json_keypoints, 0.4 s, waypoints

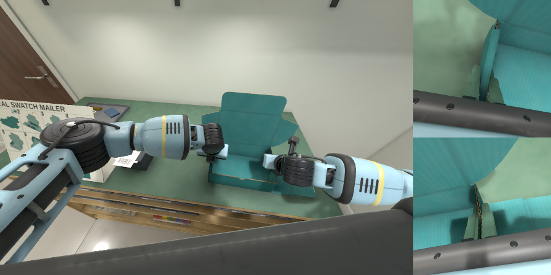R 444 -318 934, 70 -18 -69, -26 -97 0, 2. L 484 -78 920, 33 -9 -94, -30 -95 -1, 9. Base. Head -7 46. Camera 133 -9 1411, 69 -8 -72, -12 -99 0
{"right": {"points": [360.8, -295.8, 1016.9, 447.1, -307.2, 933.5, 441.3, -328.8, 933.5]}, "left": {"points": [444.1, -66.9, 1032.3, 479.8, -92.1, 919.6, 488.6, -64.4, 920.0]}, "base": [0.0, 0.0, 0.000], "head": [-0.119, 0.799]}

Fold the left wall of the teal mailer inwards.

{"right": {"points": [361.8, -296.1, 1010.6, 447.3, -308.8, 926.7, 441.8, -329.3, 926.9]}, "left": {"points": [445.7, -70.2, 1029.2, 492.5, -91.4, 919.9, 501.0, -64.9, 921.9]}}
